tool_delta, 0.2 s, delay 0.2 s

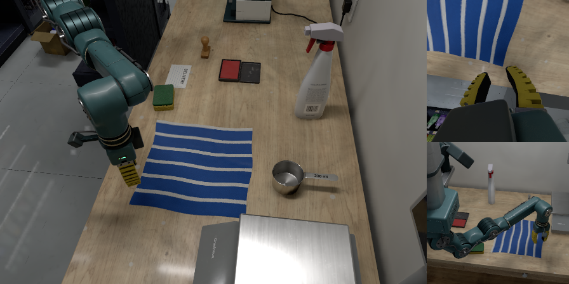R -214 624 417, 0 100 1, 33 1 -95, 37. Base. Camera 747, -3 78 63, 100 4 0

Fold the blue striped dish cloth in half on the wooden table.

R497511500499501498499 B500500500
